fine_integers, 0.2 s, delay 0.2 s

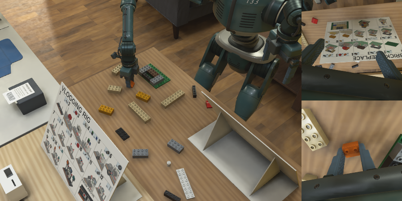R 423 -328 18, 0 0 -100, -93 -36 0, 30. L 351 288 420, 0 0 -100, 50 87 0, 110. Base. Camera 1229 515 1144, -51 -45 -73, -66 75 0
42298,-32755,1822,25856,-17819,-11,3043,35088,28786,42013,8099,30337,-48,11000,0,0,0

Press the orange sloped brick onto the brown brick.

38320,-30895,5603,24109,-20113,73,2057,35087,28788,42009,8099,30337,-48,11000,-8,-4,-3
